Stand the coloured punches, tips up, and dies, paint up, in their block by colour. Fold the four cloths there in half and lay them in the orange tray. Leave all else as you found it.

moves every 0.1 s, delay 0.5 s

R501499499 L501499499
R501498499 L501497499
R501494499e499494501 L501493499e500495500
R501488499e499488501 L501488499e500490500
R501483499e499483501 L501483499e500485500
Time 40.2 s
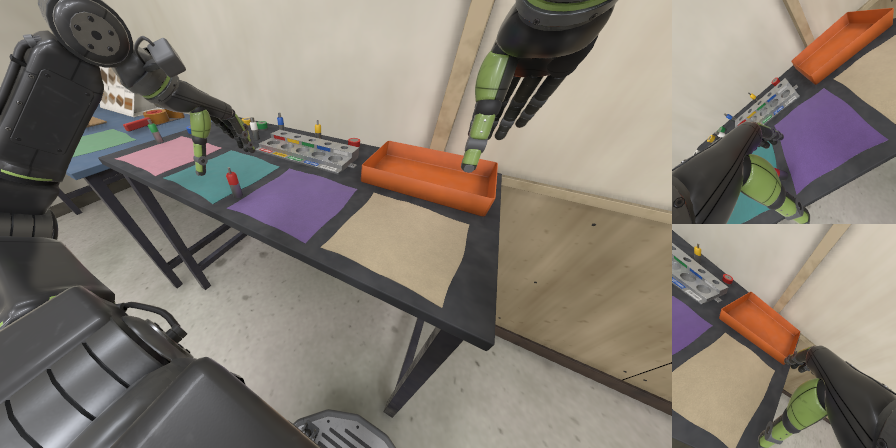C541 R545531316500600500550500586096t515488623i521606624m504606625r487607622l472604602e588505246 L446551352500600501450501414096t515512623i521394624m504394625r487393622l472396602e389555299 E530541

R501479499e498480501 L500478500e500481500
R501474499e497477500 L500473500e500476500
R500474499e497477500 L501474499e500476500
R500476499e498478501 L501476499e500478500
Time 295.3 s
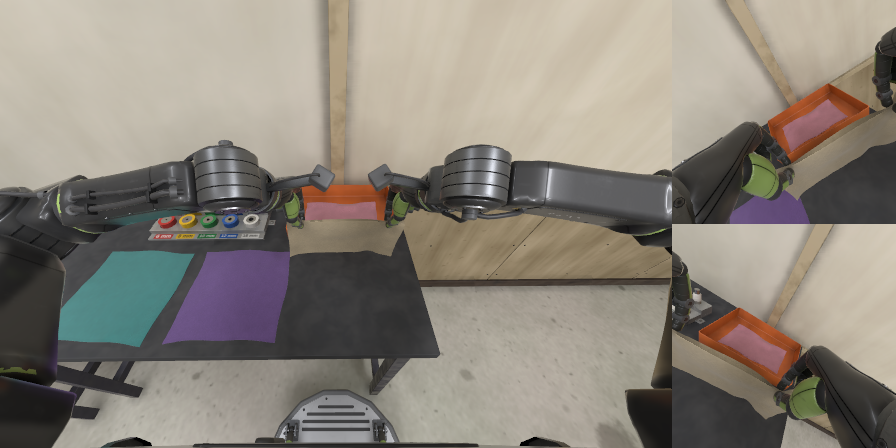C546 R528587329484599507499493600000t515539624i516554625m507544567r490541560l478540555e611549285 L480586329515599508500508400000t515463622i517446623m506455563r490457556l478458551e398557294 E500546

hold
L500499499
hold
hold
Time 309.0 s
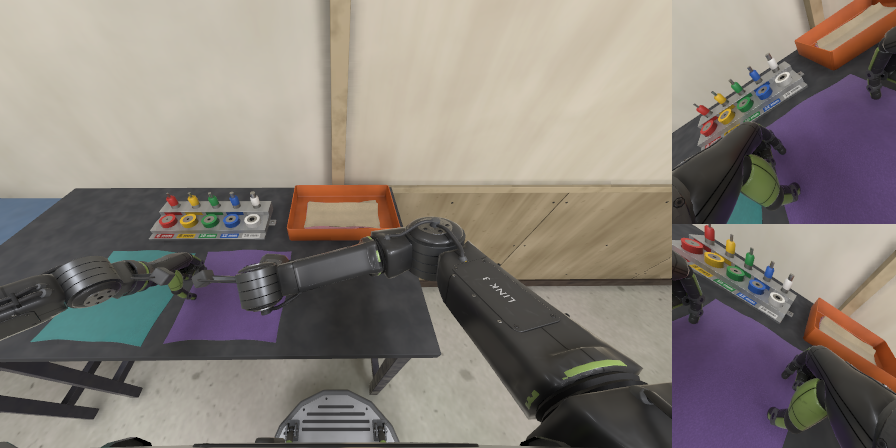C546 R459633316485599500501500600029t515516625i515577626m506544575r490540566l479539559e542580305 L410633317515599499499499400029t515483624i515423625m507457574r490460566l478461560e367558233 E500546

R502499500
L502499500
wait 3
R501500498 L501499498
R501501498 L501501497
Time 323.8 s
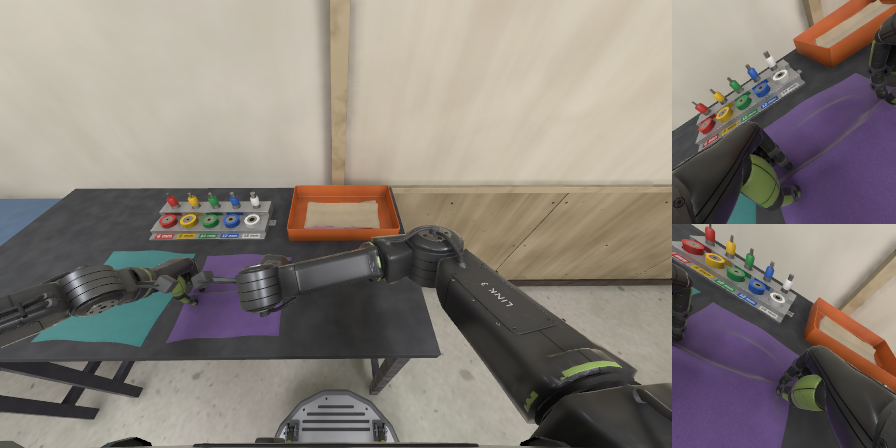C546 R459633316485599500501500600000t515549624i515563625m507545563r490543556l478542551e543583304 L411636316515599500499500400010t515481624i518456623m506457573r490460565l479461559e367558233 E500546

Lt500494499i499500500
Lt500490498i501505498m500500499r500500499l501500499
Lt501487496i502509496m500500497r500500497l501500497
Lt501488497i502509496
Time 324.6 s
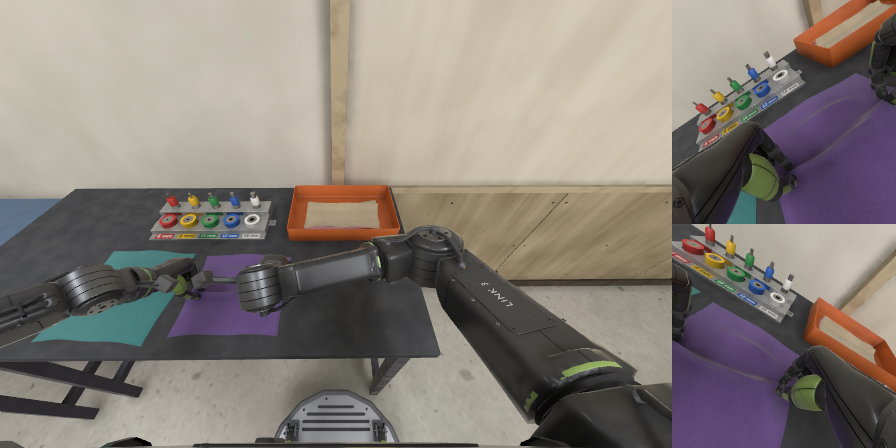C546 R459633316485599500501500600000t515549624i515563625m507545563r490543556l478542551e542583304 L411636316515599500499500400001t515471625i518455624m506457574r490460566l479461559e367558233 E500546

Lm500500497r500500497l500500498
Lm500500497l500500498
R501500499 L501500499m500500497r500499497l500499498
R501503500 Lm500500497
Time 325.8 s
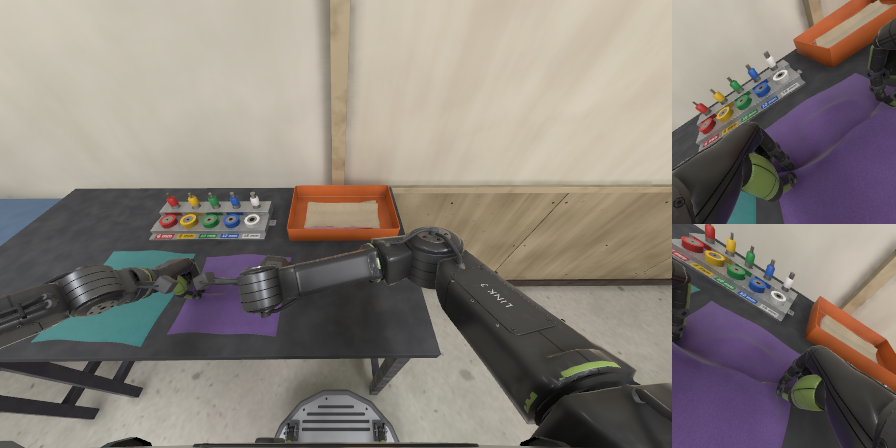C546 R459635316485599500501501600000t515549624i515563625m507545563r490543556l478542551e543584303 L411636315515599500499501400000t516470624i520455624m506456563r490459557l479459552e367558232 E500546

hold
hold
Rt500497501i500499500m500500502r500499502l500499501 L501501498t500497499i499500500m500500502r500501502l500500501
Rt500477503i500512501m500500504r500499504l501497503 Lt499512501i497479504m500501507r500504504l501501503
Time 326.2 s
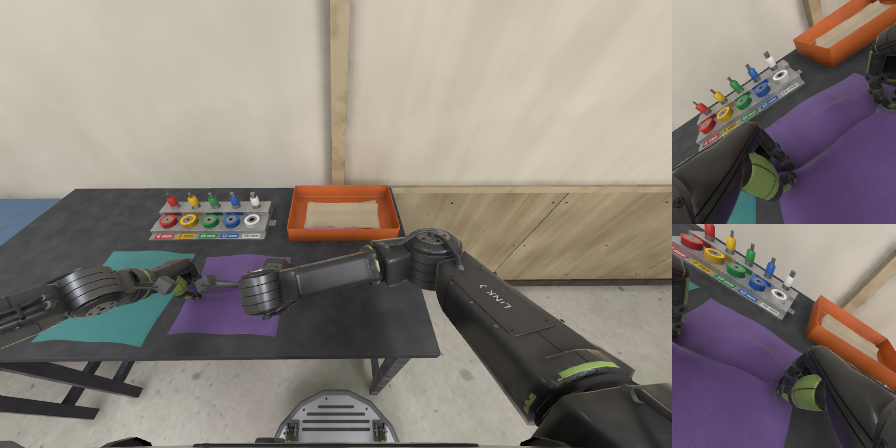C546 R459636316485599500501500600000t515549624i515563625m507545563r490543556l478542551e542585303 L411636315515599501499501400000t516469624i520455624m506455563r490457556l478459551e367558232 E500546

Rt500461502i499523501m500497508r500497507l501498507 Lt499523501i497460503m500500508r500502508l501502507
Rt501465500i500523500m500499506r500499505l501499505 Lt499526500i496465501m500500506r500501505l500501505
Rt500464497m500500506l500500503 Lt500525499i497467498m500500505r500500503l500501503
R500501499t500473495m500500505r500500502l500500502 Lt500517498i497472497m500501504r500500502l500500502
Rt500480495i500501500 Lt499517498i497474496
Rt500491497r500500502 Lt499518499i498474497r500500502l500500502
Rt499505502i500495500r500500502l500500501 Lt500505499i499485497r500500502
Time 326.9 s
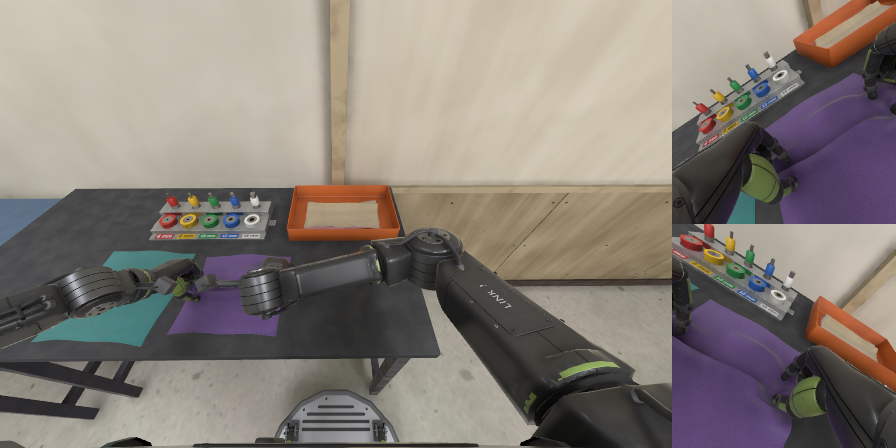C546 R459636317485599500501500600027t516521626i515583626m507543570r490540562l479539557e542585303 L411635315515599501499501400027t515485625i517431626m506456570r490460563l479460556e366558232 E500546

Rt500517504i501488500m500500497r499500500l500500499 Lt500495501i501509502r500500501
Rt500524503i501482499r500500497l501500497 Lt500484502i502524503m500500497r500500499l501500499
Rt501520501i501484499m500500497 Lt501476501i503532502r500500497l501500497
Rt500513499i500492499m500500497r500500497 Lt501474500i502526499m500500497
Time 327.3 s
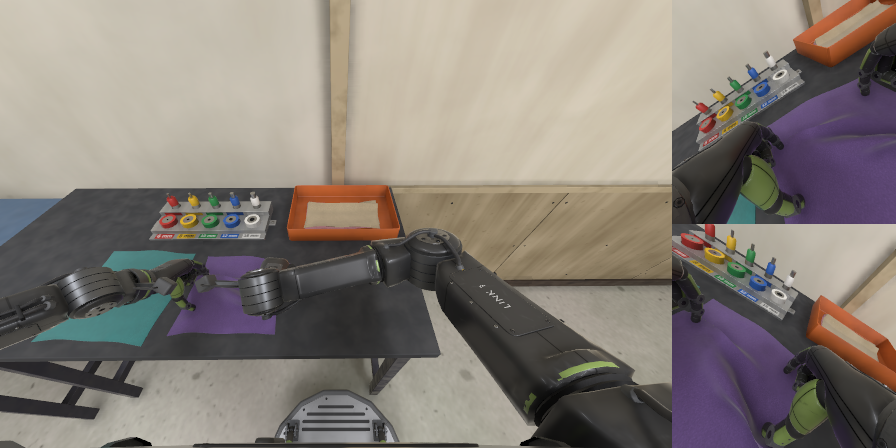C546 R459636316485599500501500600055t516495621i515587625m507543574r490541564l478539558e542585303 L411636315515599501499501400056t515502623i514404623m506457574r490460565l478461558e367558232 E500546

Rt499491500i499516501m500500503r500500502l500500502 Lt501480499i501516498m500500497r500500497
Rt499485500r500501503l500500502 Li500506499m500500497r500500497l501500498
Lt500490499m500500497l501499498
Rt500490499r500500502l500500502 Lt499493499i499499501m500500497r500500497l500500498
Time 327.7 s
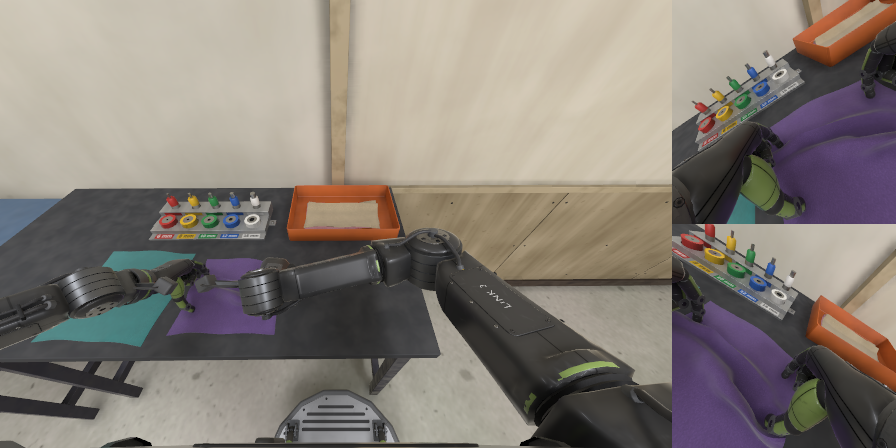C546 R459636316485599500501500600028t516515625i516571625m507543572r490541562l479539556e542585304 L411636315515599500499500400043t515496625i515419625m506457572r490460564l479461558e366558232 E500546

Rt500494499 Li499498501m500500497l500500498
Ri500501500 Lt499495500m500499498r500499499l500499499
Rt500501500 Lm500500501l500499500
Rt500504501 Li500499501m500500503r499499502l500500502
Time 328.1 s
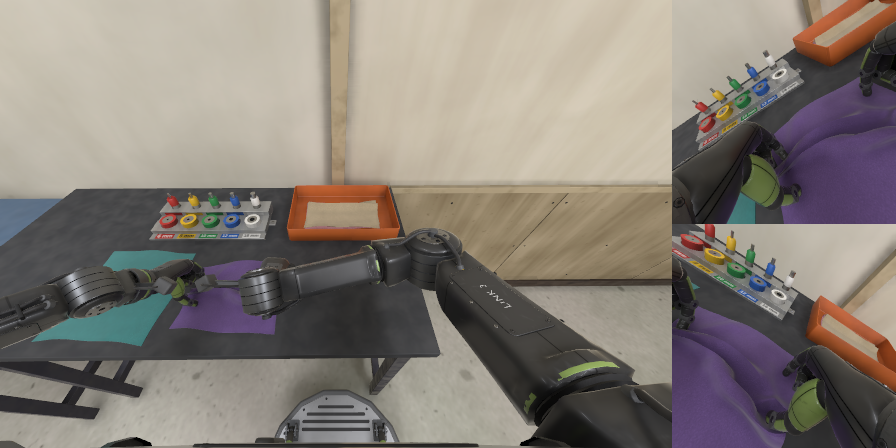C546 R459636317485599500501500600043t515507625i515586626m507543574r490541564l479539558e542585304 L411636315515599500499500400025t516485624i516435624m506457569r490460561l479460555e366558232 E500546

Lt500495500i500499501r499500503
Lt500496500m500500503l500501503
Rt500503500 Lt500495500m500500503r500500502
Lr500500502
Lm500500502l501500501
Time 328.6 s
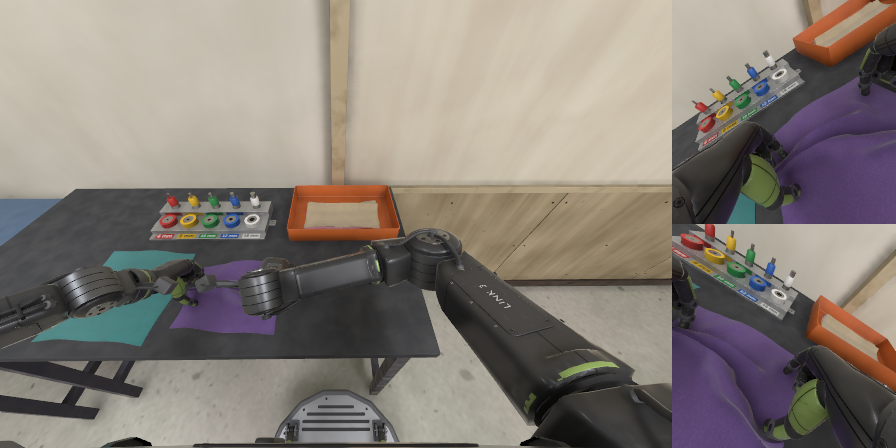C546 R459636317485599500501500600048t515502624i515587626m507543574r490541565l479539559e542585304 L411636315515599500499500400025t516485625i516433625m506456567r490459559l479459554e366558232 E500546

Lr500500502l501500501
R501500501 Lm500500502
Ll500500501
hold
hold
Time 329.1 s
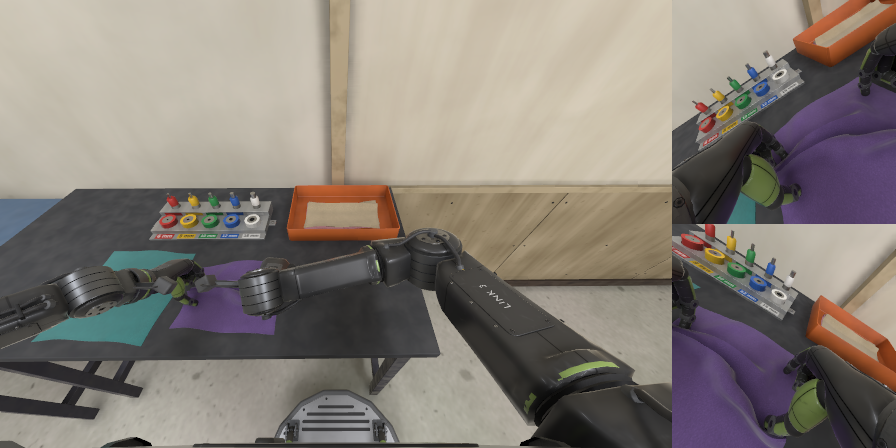C546 R459636317485599500501500600044t515506624i515587626m507543574r490541565l479539559e542585304 L411636315515599500499500400025t516485625i516433625m506457572r490460564l479461558e366558232 E500546

hold
Rt499502500
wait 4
Ri500501499
R501497500t499502499 L501498500
R501492500i500501500 L501493500
R500487500t500500499 L501489500
R501485499500499500500t501498501 L501486499t499500500i499494500m500500501r500500501l500500501
R501485497i500499500 L501485499500499500500t499512500i499482500
R501485498 L501485499t499514500i499482500
R500488499 L501488499i500487500
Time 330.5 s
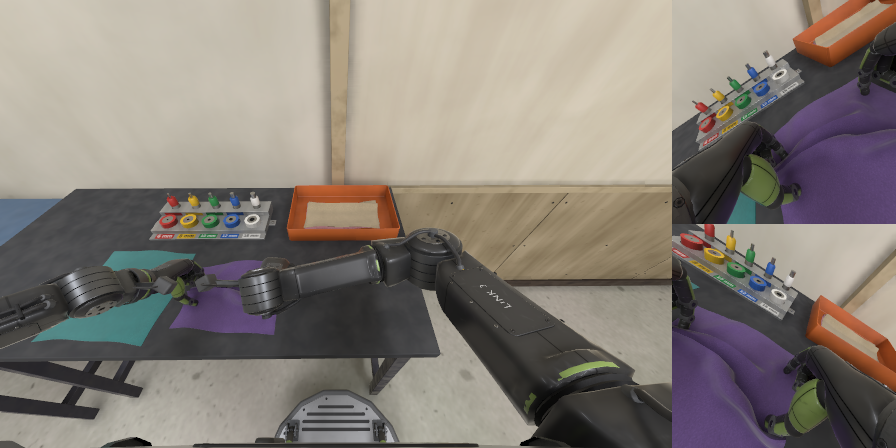C546 R459636317485599500501500600043t515508624i515588625m507543574r490541565l479539559e543584304 L411635315515599500499500400022t516482625i516432625m506457573r490459565l478461558e367557232 E500546

R501494499500499500500 L501494499
hold
hold
hold
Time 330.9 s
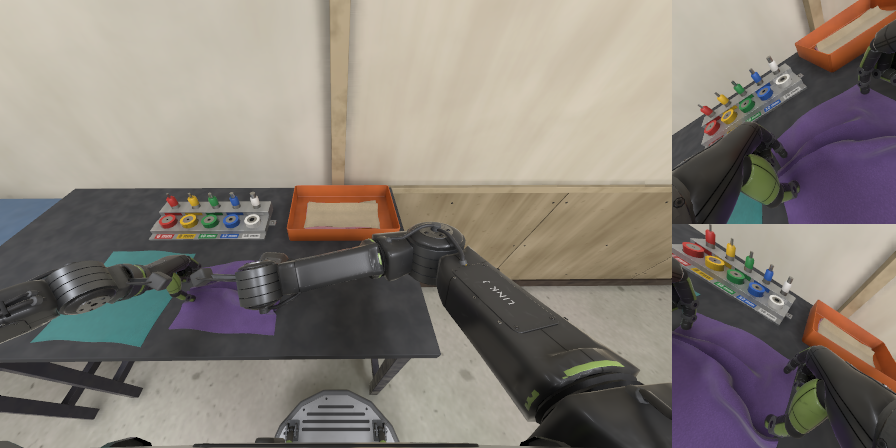C546 R459630316485599500500500600044t515506625i515587625m507543574r490541565l479539559e543581305 L411630315515599500500500400032t515486625i515421626m506457574r490459566l478461559e367556230 E500546

hold
hold
hold
R501498498
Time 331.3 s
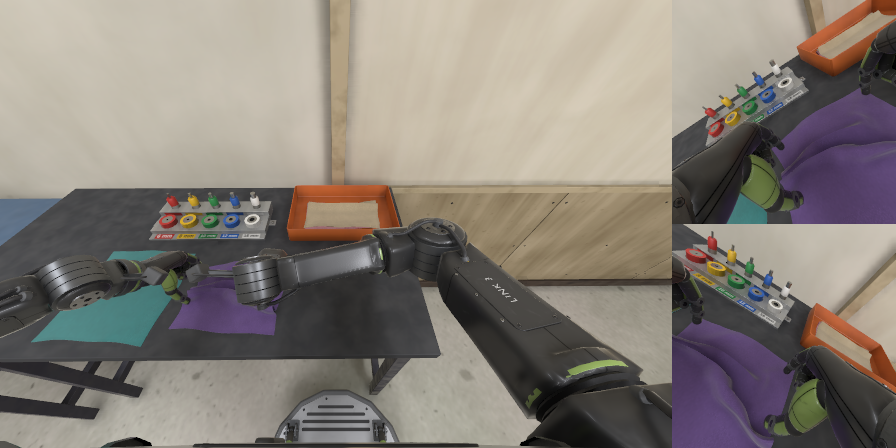C546 R459628316485599500499500600044t515506625i515587625m507543574r490541565l479539559e543580305 L411628315515599500500500400045t515494625i515413626m506457574r490459566l478461559e367556229 E500546

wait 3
R500499502t500509500i500489500 L501499501t500491500i500509500
R500499505t500510500i500487500 L501498504t500490500i500510500
R500499507t500509500i500488500 L502498506t500490500i500510500
R500499509t500509500i500488500 L503498507t500491500i500512500
R500499510t500509500i500488500 L502499508t500492500i500513500
R500498509t500509500i500488500 L502499508t500491500i500514500
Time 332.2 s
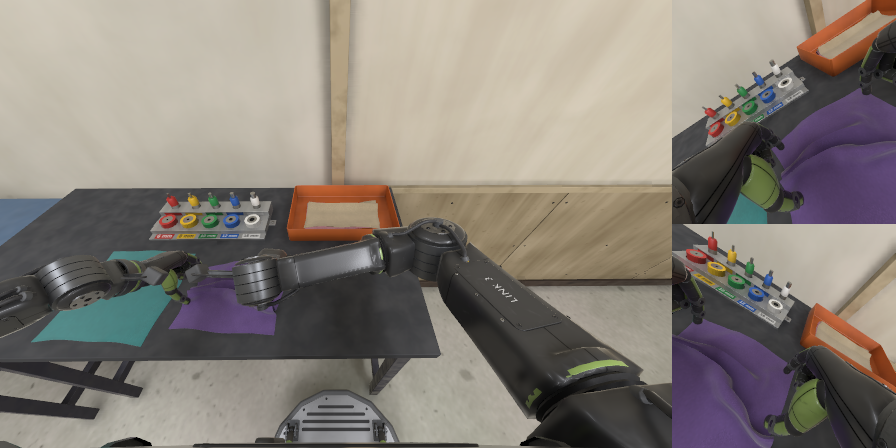C546 R459627316485599500499500600044t515506625i515587625m507543574r490541565l479539559e543580305 L411628315515599500500500400044t515494625i515413626m506457574r490459566l478461559e367556230 E500546

R500498509t500511500 L502498508t501489500i501512500
R500499509t500512500i501495500 L502498508t501488500
R500499509t500503499i501496499e499502499 L502498508t500496499i500504499
R500499509t501508497i502488497m500500498r500500499l500500499 L502498508t500494498i501509497m500500499r500500499l501500499
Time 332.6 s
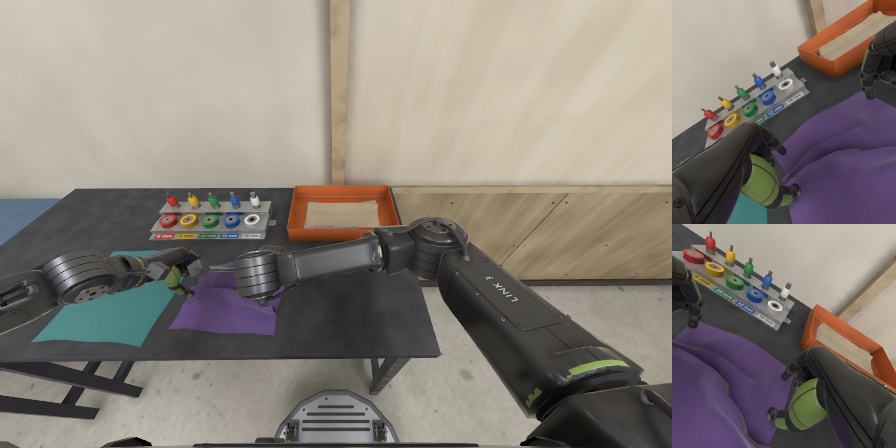C546 R459628320485599500499500600024t515518625i515570625m507543574r490541565l479539559e543579305 L411628318515599500500500400025t514482625i515427626m506457574r490459566l478461559e367557232 E500546

R500500508t500504499i500497499m499500500r500500501l501500500 L502499507t500496500i500501500m500500501r500500501l501500500
R500500508t501512497i501493497m500500498r500500499l500500499 L502501506t500493499i501506499m500499500r500501500
R500501506t501516495i502489495m500500497r500500497l501500497 L502501505t501488496i502510496m500500497r500500498l500500498
R500503505t499499501i499505502m500500501r500500501l500500501 L501502504t500499500i500497500m500499500r500500501l500500501
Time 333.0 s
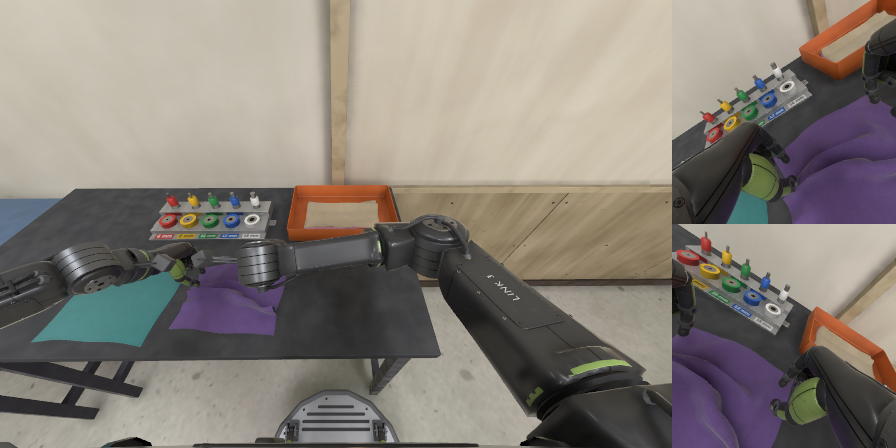C546 R459627324485599500499500600006t515531625i516560626m507543574r490541565l479539559e543579305 L412628322515599500500500400006t515469625i516441626m506457574r490459566l478461559e367559236 E500546

R501504504t499496501i499504502m500500501r500500501l500500501 L501504503m500500501r500500501
R501505503t499494502i498507502m500500502r500500502l500500502 L502505502l500500501
R501507501t500502500i500498500 L502506500
R501508499t500498501i500502501m500500501 L501506499
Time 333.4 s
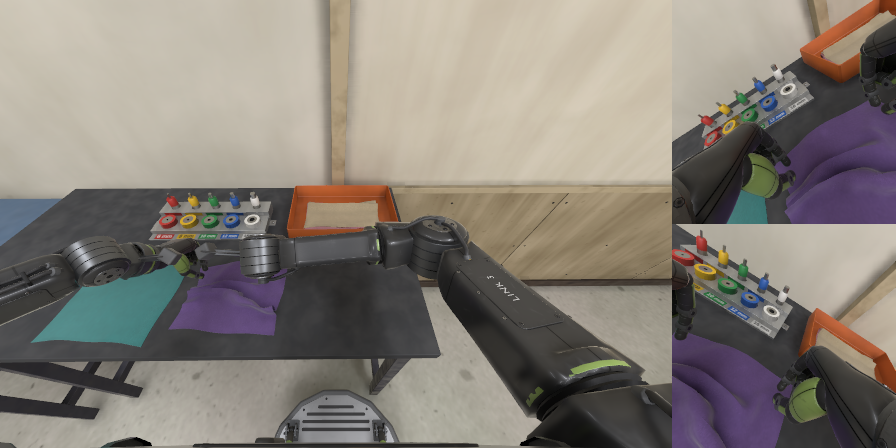C546 R458628328485599500499500600000t516539622i517552623m506543573r490541565l479539559e543579305 L412628325515599500500500400000t515464624i516446625m506456574r490460566l479461559e367560239 E500546

R501507499t501505499i501495499m500500499 L501505499
R501504499t500498501i500502501m500500501 L501503499
R501502499 L501501499
Rm500500501
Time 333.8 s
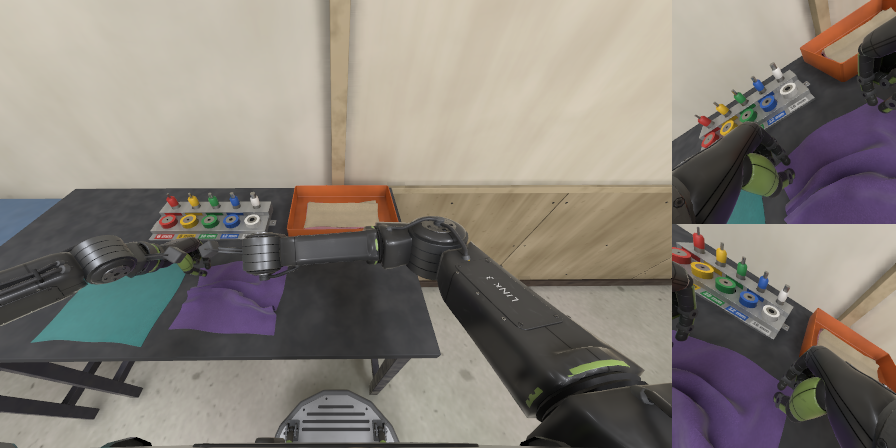C546 R458630330485599500499500600000t515536624i516557625m506543574r490541565l479539559e543580305 L412630327515599500500500400000t515464624i516442625m506456574r490460566l479461560e367561240 E500546

hold
hold
R501500499 L501501499
R501502499 L501503499499500500500
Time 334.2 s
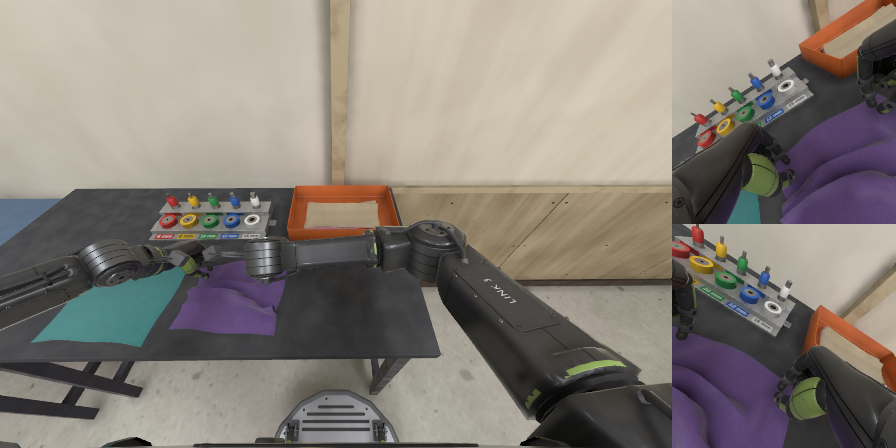C546 R458633330485599500499500600000t515538624i516555625m506543574r490541566l479539559e543581304 L412633327515599500500500400000t515464624i516442625m506456574r490460566l478461559e368562241 E500546

R501504498499500500500 L501504499
R501503498 L501503499499500500500
R501503498499500500500 L501503498499500501500
R501503498 L501503498498500501500
hold
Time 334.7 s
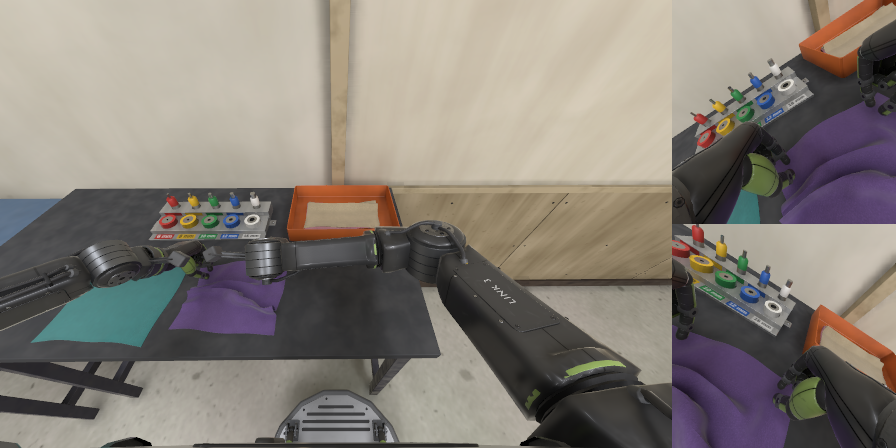C546 R458634330485599500499500600000t515536625i516557626m506543575r490541566l479539559e543582304 L412634327515599500500500400000t515464624i516442625m506456574r490460566l478461559e368562241 E500546

R501500499 L501500499
Lt500497499i500501499
Lt500493498i500506498m500500498r500500498l501500498
Ri499501500 Lt501489497i501509497m500500497r500500497
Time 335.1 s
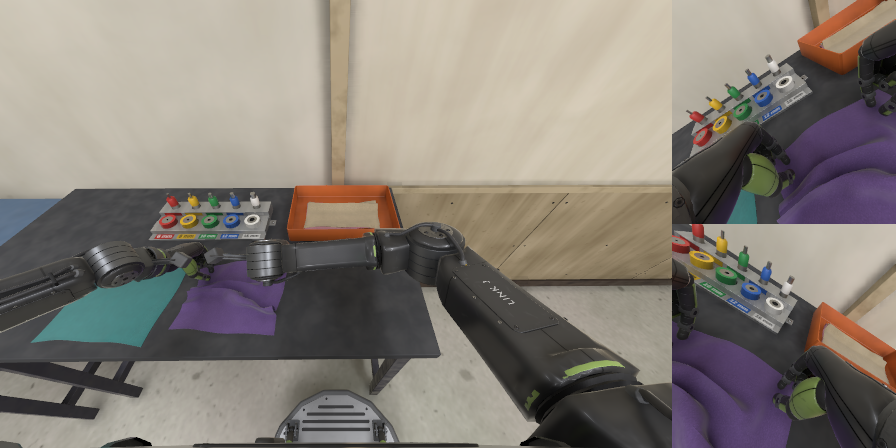C546 R458636330485599498499502600000t515536625i516557626m506543575r490541566l479539559e543582304 L412635326515599498500498400000t515464624i516442625m506456574r490460566l478461559e368563242 E500546

R501500500i499501499 L501499501t501487496i502512496m500500497l501500497
R501500502 L501499504m500500497r500500497
R501500504i499502500 L501498507t501493497i501507497m500500497r500500497l500500498
R501500506 L502498508t501495498i501505498m500500497r500500497l500500498
R501500508t500502499i500501500 L502499509t500497499i500502499m500500497r500500497l500500498
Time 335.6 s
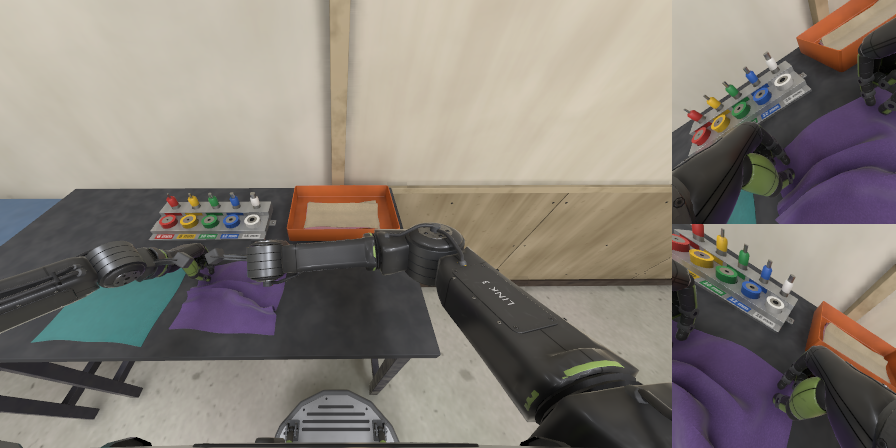C546 R458636330485599498499501600000t515536625i516557626m506543575r490541566l479539559e542582304 L412636326515599497500497400000t515460623i516445624m506456573r490460565l479461558e368563242 E500546

R502500508t500504499 L501499510t500507502i499495502m500499503r500499504l500501504
R502500508 L501499509
R502500508t501506498 L500499509i499494502
R501500508t500509497i500497499m500500499 L501500509t499503501i499495502m500500502r500500502
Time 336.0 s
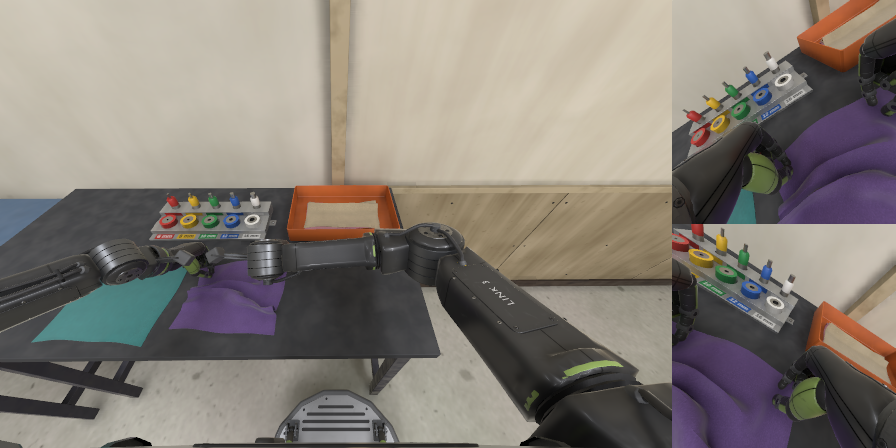C546 R458636331485599498499502600003t515533625i516558625m506543575r490541566l479539559e542582304 L412636329515599497500497400000t515458623i517447623m506456569r490460562l479460556e368564245 E500546

R501500508t501513496i501492497m500500497r500500497l500500498 L501500509
R501500508t501515495i502488496l501500497 L501500509i499496502
R501499507t502515495i503487495m500500497 L501501509t500495499i500501500m500501501
R501498506t501512495m500500497r500500497l501501497 L501501509t500494498
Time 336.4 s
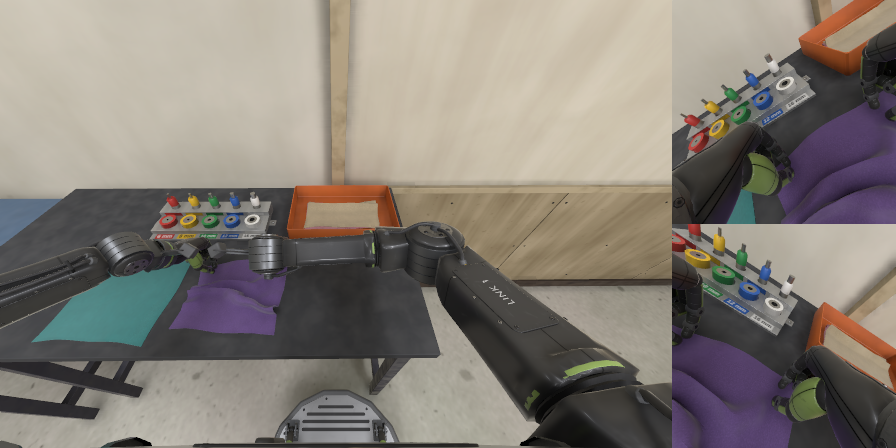C546 R458636335485599498499502600003t515533625i516558625m506543575r490541566l479539559e542582305 L412636333515599497500497400001t516465625i516444625m506455572r490459565l479461559e369566248 E500546

R501499506t501510496i501491496m500500497 L501501509t500491498m500501501
R500499505t501507497i500493497m500500497r499500497l500500498 L501501508t500491497
Rt500505498i499495498m500500497r499500497l500500498 Lt500491498
R501499500t500504499i500497499m500500497l500500498 Lt501491498i500499500
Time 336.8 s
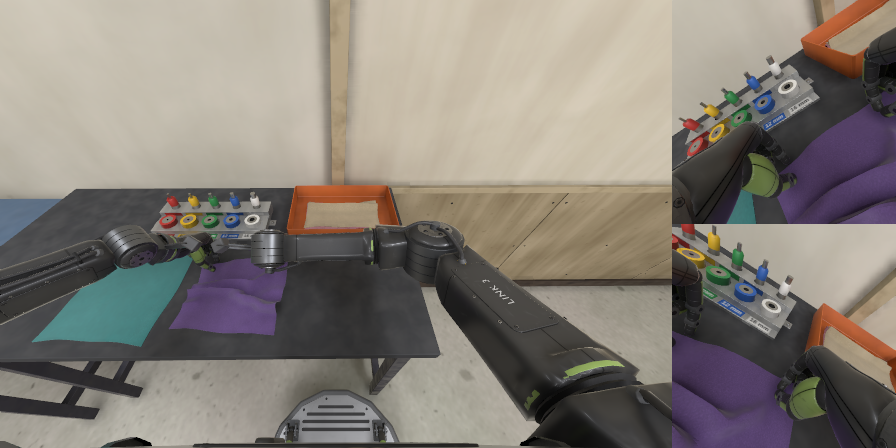C546 R458637338485599498499502600000t516542622i517553623m507543572r491540563l479539557e542581304 L412636337515599497500497400009t514472626i515440627m507456573r490460566l479461559e370567251 E500546

Rt500503499i500498499m500500497r500501497l500501498 Li500498500
R501499499t500502500i500499500m500500497 L501498499i500497500
Rm500501498l500501499 Lt500497500i500502500
R501499498503500500500t501504499i501496499m500501498r500502499l500501499 L501499498503500500500t500498501
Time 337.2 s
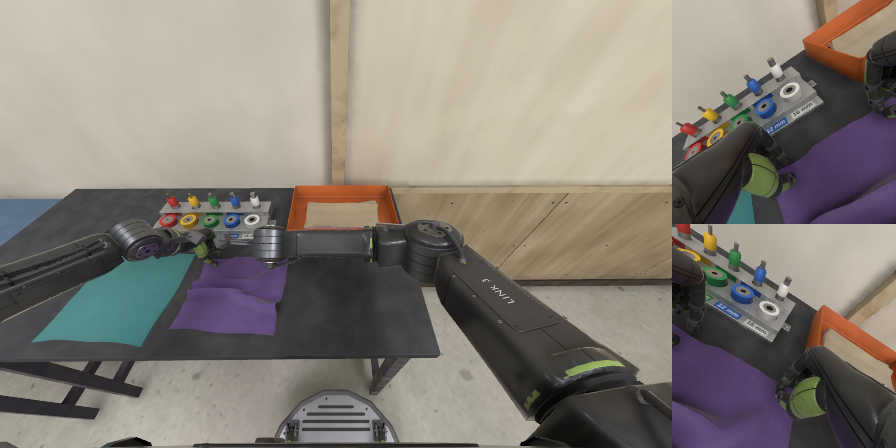C546 R458637340485599498499502600000t515543622i517553623m507544568r490540560l479540554e541581304 L412636340515599497500497400001t515466624i516443626m507456574r490460566l479461559e371568253 E500546

R501499497507500500500t501505498i501495498 L501500497507500500500i500504500
R501499496509500500500 L501499496509500500500t500498501i501505500
R501499496509500500500 L501500495510499500500t500496500
R501500497508500500500m500500499r500500499 L501501496510499499500t500496500i501506499
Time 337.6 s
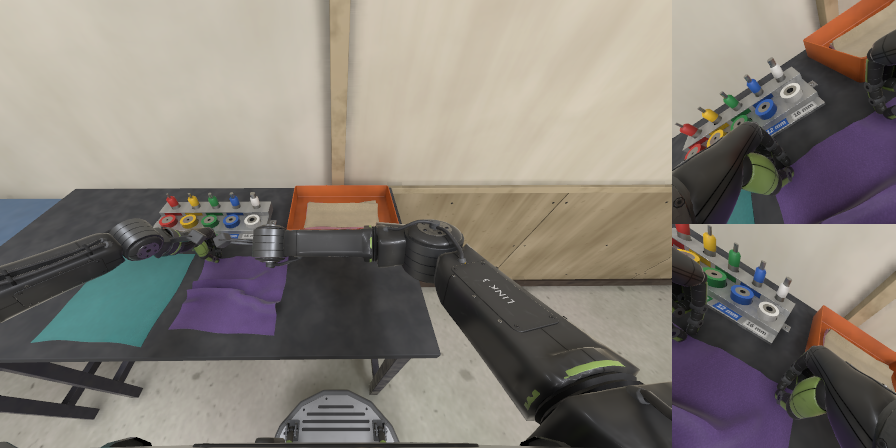C546 R458637340485599498499502600000t515542623i517554624m507544564r490541557l478541552e541581304 L412636341515599497500497400000t515459623i516443625m507456574r490460566l479461559e371568253 E500546

R501500497508500501500t500497502i499504502m500499505r500498504l501499504 L501501496509500499500t500496500i501507498
R501499498506500501500t500499502i500501502m499499511r500497510l501498508 L501501497506500500500t500497499
L501502498t501492496i502512496m500500498r500500498l500499498
Rt500501501i500495500 Lt501487495i503516494m500500497r500500497l501500497
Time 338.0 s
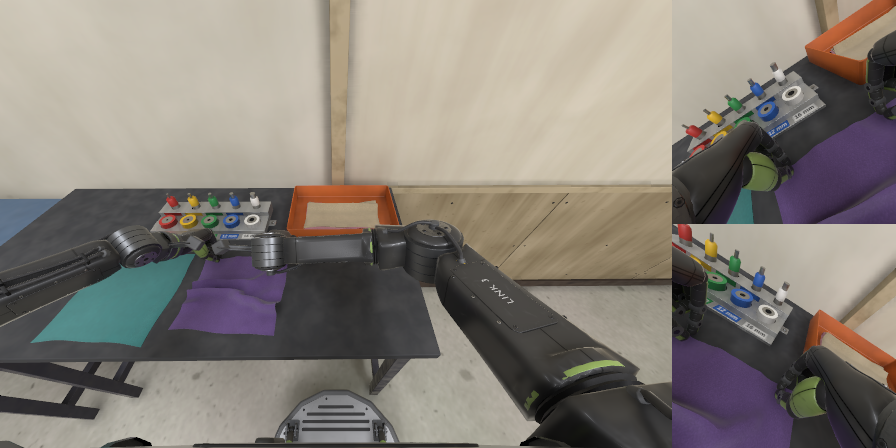C546 R458636339485599508499492600000t515542623i517553624m507545563r490543556l478541551e542581304 L412636340514599507500507400000t515458625i516445626m507457574r490460566l479461559e370567249 E500546

Rt500503500i500494499m500500502 Lt501487496m500500497l501499497
R500501499i501493499 Lm500500497r500500497l501499497
Rt500504500i501493498 Lm500500497r500500497
R501501499i501493498 Lm500500497l500500498
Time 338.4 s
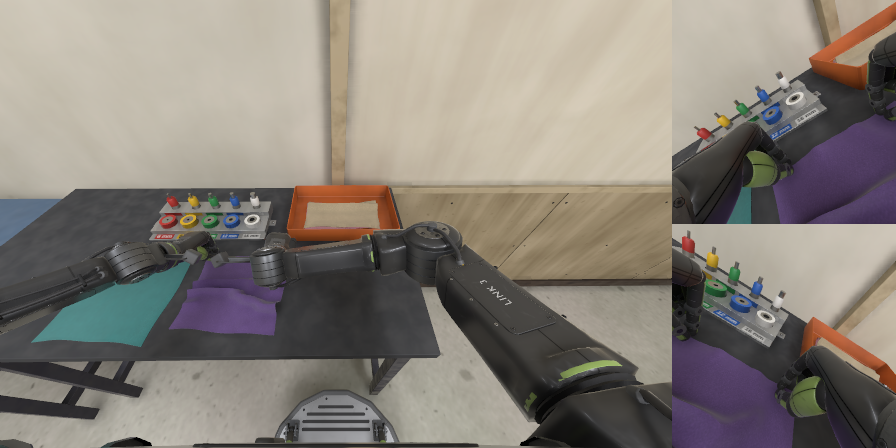C546 R458636339484597518499482598000t515543624i516556626m506543571r490540563l479540557e542582304 L412635340515597518501518402000t515457625i516446626m507457574r490460566l479461559e369567246 E500546

Rt501502499i501494498 Lm500500497r500500497l500500498
R501499499500500500500t501507497i502489497m500500498r500501498l500500499 L501499499m500500497l500500498
Rt501510495i502486495m500500497r500500497l500500497 Lm500500497r500499497l500499498
Rt501510496i502486495m500500497r500500497 Lm500500497l500499498
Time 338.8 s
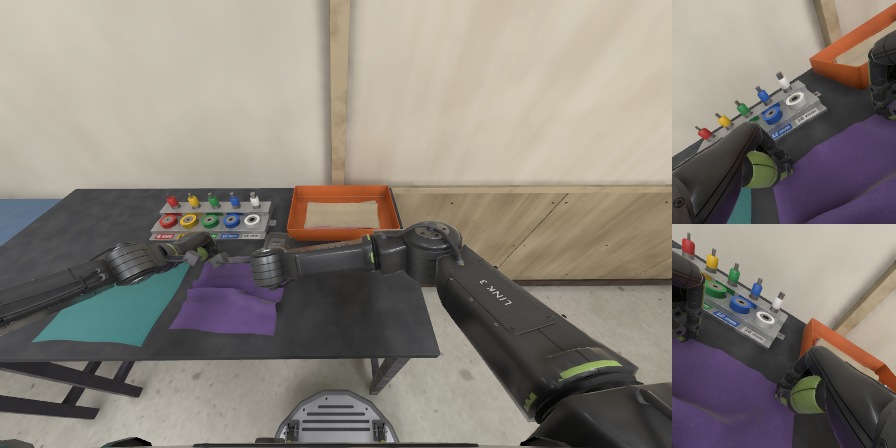C546 R457636339484597518499482598000t514543625i516554626m506543574r490540566l479539559e541582304 L412635340515597518501518402000t515456625i519447626m507456569r490460561l479460555e369567247 E500546

R501499499m500500497r500500497 L501499499m500499498
Rm500500497r500500497l501501498 Lm500499498r499499499l500499499
Rm500500497r500500497l501501498
Rm500500497r500500497l501501498 Lr499499499
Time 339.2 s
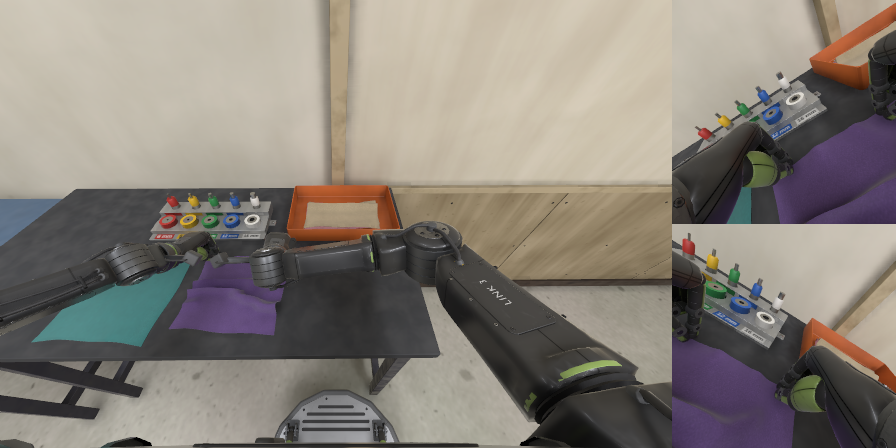C546 R458636339485597518499482598000t515543624i516553626m506543573r490540565l479539558e542582304 L412635340515597518501518402000t515456625i519447626m507456566r490460558l479460553e369567246 E500546

Rm500500497r500500497l500500498 Lr500499499
Rm500500497l500500498 Lr500498499
R501499500m500500497r500501498l500500498 L501500501
R501499502m500500497r500501498l500501498 L501500503
R501500503m500501498 L501500505
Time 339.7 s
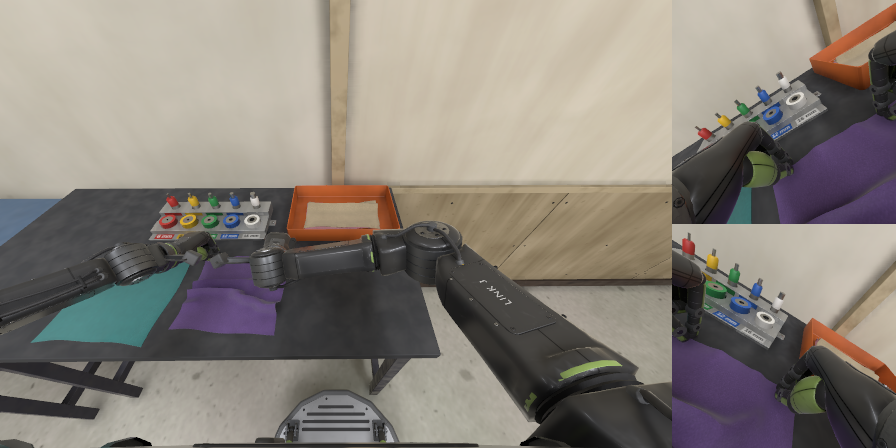C546 R458636339484597518499482598000t514543624i516553626m506544567r490540559l479540554e542582304 L412635340515597518501518402000t515456625i519447626m507455563r490458556l478458551e369567246 E500546

R501500504r499501499 L501501506
R501500504m500501499l500501499 L501501506
R501501505r499502499 L501502507
R501501505 L501502508
R501501505 L500502507
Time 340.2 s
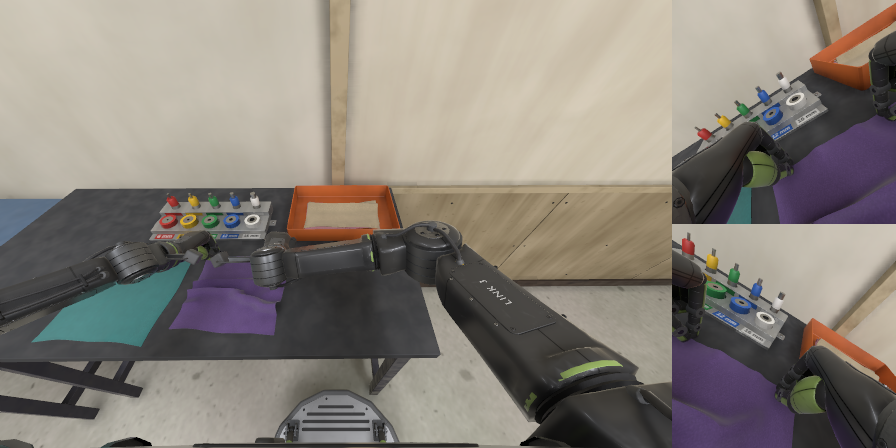C546 R458636340484597518499482598000t514543624i516553626m506544564r490541557l479541551e542581304 L412635341515597518500518402000t515457625i519448626m507455563r490457556l478458551e369568248 E500546

R501501504 L500503506
R501501503 L500503505
hold
hold
